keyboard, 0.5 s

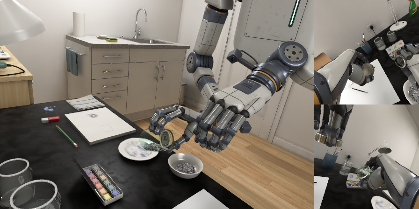R 46 272 473, -67 55 -50, -59 -80 -8, 49, tips 16 14 124, 20 76 125, 3 80 126, -12 79 121, -28 72 109. L 127 207 381, -27 96 -7, 76 26 60, 41, tips 16 -17 125, 21 -72 125, 5 -74 126, -13 -66 121, -28 -69 109. Camera 401, 4 36 93, 99 -11 0

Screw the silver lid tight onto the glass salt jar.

R> a24 r6 s26 k17 e3 l8 x15 L> a41 r6 w18 i4 q8 x15
